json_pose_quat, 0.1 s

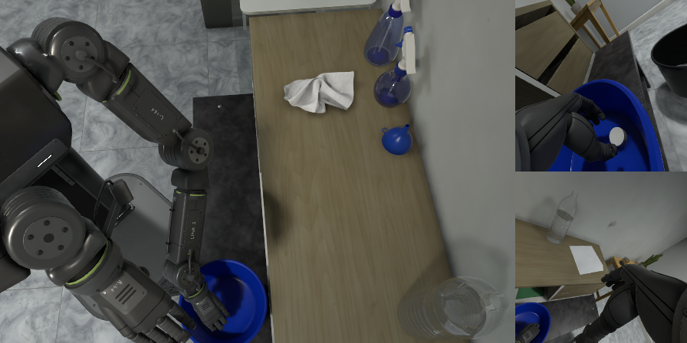R 473 33 625, 0 0 -100, 100 0 0, 81, tips 13 -10 103, 18 89 104, 3 90 105, -11 90 102, -24 88 86. L 450 41 57, 0 0 -100, -98 22 0, 40, tips 12 -13 105, 18 -65 105, 3 -66 105, -10 -66 102, -23 -68 92. Camera 613 83 1174, -28 29 -91, 75 66 -2
{"right": {"position": [0.473, 0.033, 0.625], "rotation": [0.001, -0.707, -0.707, 0.000], "gripper": 0.081, "thumb": [0.013, -0.010, 0.103], "index": [0.018, 0.089, 0.104], "middle": [0.003, 0.090, 0.105], "ring": [-0.011, 0.090, 0.102], "little": [-0.024, 0.088, 0.086]}, "left": {"position": [0.450, 0.041, 0.057], "rotation": [0.000, -0.626, 0.780, -0.002], "gripper": 0.040, "thumb": [0.012, -0.013, 0.105], "index": [0.018, -0.065, 0.105], "middle": [0.003, -0.066, 0.105], "ring": [-0.010, -0.066, 0.102], "little": [-0.023, -0.068, 0.092]}}

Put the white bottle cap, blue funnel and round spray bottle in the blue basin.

{"right": {"rotation": [0.000, -0.707, -0.707, 0.000]}, "left": {"position": [0.445, 0.064, 0.117], "rotation": [0.000, -0.636, 0.772, -0.001], "middle": [0.003, -0.065, 0.105], "little": [-0.023, -0.067, 0.092]}}
